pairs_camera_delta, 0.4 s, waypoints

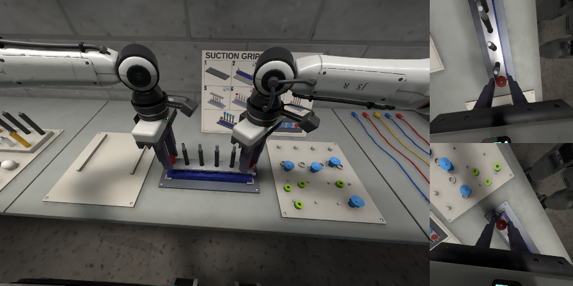R 97 59 447, 0 68 73, -72 51 -47, 37. L -129 48 458, 0 68 73, -12 73 -67, 37. Base. Head 3 47. Camera 444, 0 -68 -74

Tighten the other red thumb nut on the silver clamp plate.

R: position x=+0 y=+0 z=+0 rotation rx=+0.0 ry=+0.1 rz=+0.1 grip=-37 | L: position x=+0 y=+0 z=+0 rotation rx=+0.0 ry=+0.1 rz=+0.0 grip=-37
